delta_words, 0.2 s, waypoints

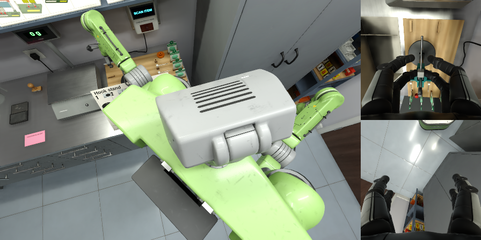R 598 890 296, 0 100 0, -73 0 69, 126, tips 18 -74 147, 18 74 147, -18 74 147, -18 -74 147. L -395 787 611, -4 100 -4, -27 3 96, 25, tips 18 21 147, 18 -20 146, -18 -12 145, -18 13 145. Base. Camera 1032, -2 95 31, 100 2 0

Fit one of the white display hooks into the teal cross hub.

L down 1 tipaway 0t500500500i500500500m500504498r500496499 B500500500
